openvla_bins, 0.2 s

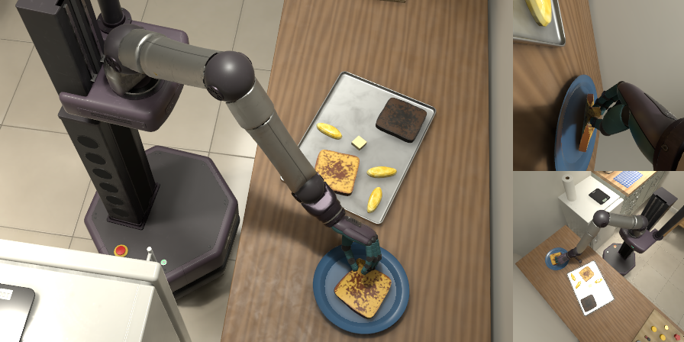R 249 224 1563, 9 95 29, 98 -4 -18, 12, tips 14 32 124, 21 60 126, 4 58 125, -12 52 122, -27 54 109. Base. Camera 2355, -2 -48 -88

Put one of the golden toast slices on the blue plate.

127 128 142 121 128 128 25 128 128 128 128 128 128 128 128 128 128 128 128 128 128 128 128 128 128
